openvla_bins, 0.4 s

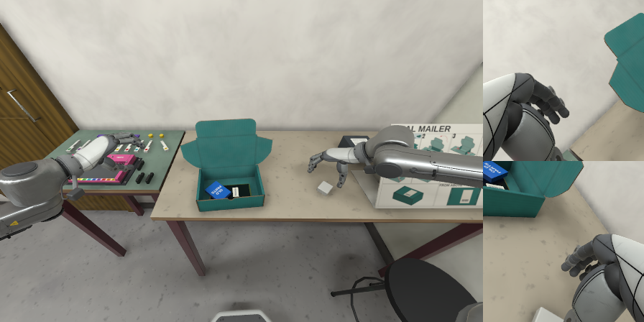R 306 58 642, -2 74 67, -68 -50 53, 92, tips 10 -3 134, 24 105 135, 7 105 135, -11 105 132. L -352 -16 575, 30 17 94, -35 93 -6, 59, tips 12 -13 134, 25 -89 135, 7 -89 135, -11 -89 132. Base. Camera 1426, 0 -73 -69

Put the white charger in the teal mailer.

139 128 129 128 128 128 227 128 128 128 128 128 128 128 128 128 128 128 128 128 128 128 128 128 128 147 128 128 128 128 128 128 128 128 128 128 128 128 128 128 128
